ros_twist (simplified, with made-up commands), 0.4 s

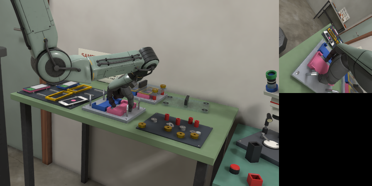R 487 -173 28, 28 -5 -96, 14 99 -1, 39, tips 19 16 149, 19 93 149, 8 54 75, -14 52 67. Camera -491 -542 431, 91 27 -31, 31 -95 8

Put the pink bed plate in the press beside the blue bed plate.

twist: {linear: {x: 0.000, y: -0.001, z: 0.011}, angular: {x: 0.00, y: 0.00, z: 0.00}}
gripper: {position: 0.043}
thumb: {thumb_x: 0.000, thumb_y: 0.000, thumb_z: 0.000}
index: {index_x: 0.002, index_y: 0.004, index_z: 0.002}
middle: {middle_x: 0.000, middle_y: 0.000, middle_z: 0.000}
ring: {ring_x: 0.000, ring_y: 0.000, ring_z: 0.000}
